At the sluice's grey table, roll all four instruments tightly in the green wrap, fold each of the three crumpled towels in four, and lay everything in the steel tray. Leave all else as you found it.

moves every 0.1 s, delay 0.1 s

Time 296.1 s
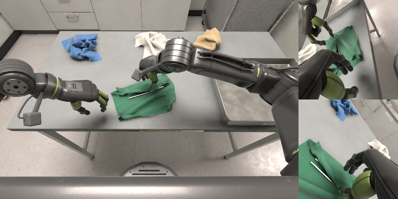C558 R502609338500600499449501586035t515522624i523572625m506572625r490540566l479539559e591576305 L455610308501600500407501463035t515479624i524428625m506428625r490460566l479461559e372562257 E500558

R493498507501512500500 L492497499
R495498505500509500500 L495498499500501500500
R497499502500505500500 L497499499500501500500
L499499499
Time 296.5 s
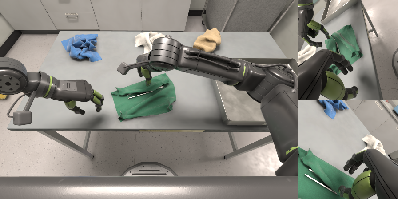C558 R498609341500600500464500593035t515522624i523572625m506572625r490540566l479539559e583576308 L452609308500600500406500466035t515479624i524428625m506428625r490460566l479461559e371560255 E500558

hold
R501499499
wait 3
L502499499
hold
hold
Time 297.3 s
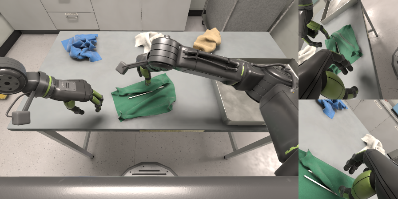C558 R498609341500600500464500593035t515522624i523572625m506572625r490540566l479539559e583576308 L452609308500600500406500466035t515479624i524428625m506428625r490460566l479461559e371559254 E500558

hold
Rt500499500i500502501
Rt500492501i500510502m500506501r500499505l501500501
Rt500480502i499522502m499517502r499501525l501498514
Rt500471500i498525500m498527501r496527550l499510538
Rt500474498i498523497m498527499r497558549l494541547
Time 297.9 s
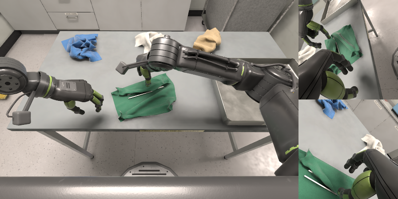C558 R498609341500600500464500593052t515514625i523583627m506578626r490538574l479538563e583576308 L452609308500600500406500466035t515479624i524428625m506428625r490460566l479461559e371559254 E500558

Rm499518498r499559529l492562529
Rr501536507l494552506
Rr501516498l499526495
Rr500509498l500509496
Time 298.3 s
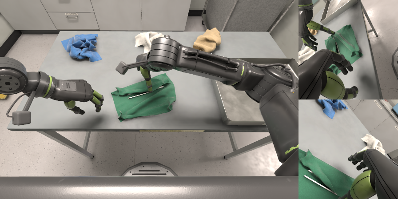C558 R498609341500600500464500593096t515489623i522605625m504605626r487594623l473586609e583576308 L452609308500600500406500466035t515479624i524428625m506428625r490460566l479461559e371559254 E500558

R501501500t500509501i500489501m500489500r499499499l500501500
R500506501l500499501
R500512502t500508501i500494500m500495500r500495500l500495503
R500518503500499500500t500502500m499500500r500494500e501506498
